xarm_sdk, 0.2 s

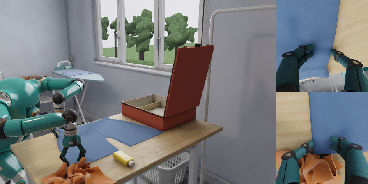R 583 -419 18, 0 0 -100, 71 70 0, 44, tips 0 -31 145, 12 30 146, -12 30 146. L 399 -126 19, 0 0 -100, -91 -41 0, 45, tips 0 32 145, 12 -30 147, -12 -30 147. Base. Camera 1004 -1391 624, -10 96 -25, 100 10 -1
right.set_servo_cartesian([582.6, -418.8, 17.8, 180.0, -0.1, 134.6])
right.set_gripper_position(296)
right.move_thumb(0.0, -31.2, 145.2)
right.move_index(11.5, 29.8, 146.1)
right.move_middle(-11.5, 29.8, 146.1)
left.set_servo_cartesian([399.5, -126.3, 19.1, -179.8, -0.1, -65.7])
left.set_gripper_position(303)
left.move_thumb(0.0, 31.8, 145.5)
left.move_index(11.5, -30.4, 146.8)
left.move_middle(-11.5, -30.4, 146.8)
base.move(0.0, 0.0, 0.0)

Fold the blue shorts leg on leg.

right.set_servo_cartesian([582.5, -418.8, 14.7, 180.3, -0.2, 134.5])
right.set_gripper_position(307)
right.move_thumb(0.0, -31.8, 145.4)
right.move_index(11.5, 31.7, 147.2)
right.move_middle(-11.5, 31.8, 147.2)
left.set_servo_cartesian([399.4, -126.3, 14.4, -179.8, -0.1, -65.7])
left.set_gripper_position(306)
left.move_thumb(0.0, 31.6, 145.7)
left.move_index(11.5, -30.5, 146.4)
left.move_middle(-11.5, -30.5, 146.4)
